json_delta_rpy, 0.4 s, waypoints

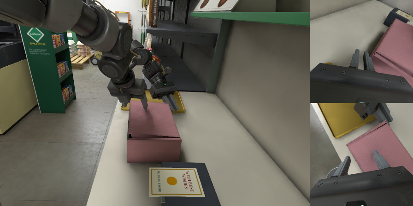R 494 226 108, 16 50 -85, 98 -17 8, 68. L 636 323 57, 52 -67 -53, -79 -61 0, 14. Base. Camera 603 -347 405, -6 89 -44, 99 10 6

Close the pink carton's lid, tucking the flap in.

{"right": {"position": {"x": -2.0, "y": -0.2, "z": -16.0}, "rotation": {"roll": -0.2, "pitch": 0.5, "yaw": 0.0}, "grip": 0.61}, "left": {"position": {"x": -0.4, "y": -0.1, "z": 0.9}, "rotation": {"roll": -0.1, "pitch": -0.3, "yaw": 0.5}}, "base": {"forward": -0.1, "left": 0.0, "turn_left": 0.0}}
